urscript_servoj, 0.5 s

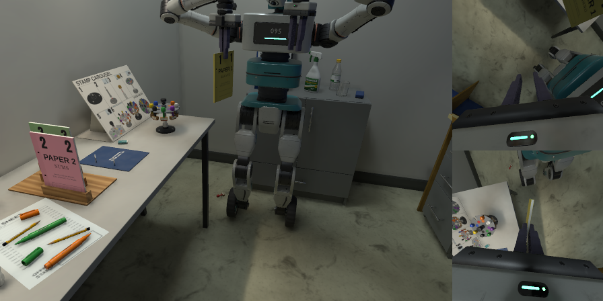R joints 113 53 -78 124 -60 106 98, 314 -200 1129, 0 0 -100, 35 94 0, 5. L joints 120 31 -77 113 125 -104 48, 305 94 1177, 0 -1 -100, -67 -74 0, 32. Torso joints 388. Base. Camera 1576 110 1313, -87 -20 -44, -23 97 2
servoj([1.9791, 0.9194, -1.3684, 2.1705, -1.0535, 1.8437, 1.7049]) # right
rq_move(244) # right
servoj([2.0877, 0.5418, -1.3444, 1.9757, 2.1885, -1.8070, 0.8303]) # left
rq_move(192) # left
set_torso([0.388])
set_base([0.000, 0.000, 0.0000])

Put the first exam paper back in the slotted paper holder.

servoj([1.9769, 0.9182, -1.3697, 2.1654, -1.0559, 1.8442, 1.7009]) # right
rq_move(255) # right
servoj([2.0850, 0.5408, -1.3466, 1.9714, 2.1857, -1.8080, 0.8262]) # left
set_base([0.060, 0.000, -0.0242])
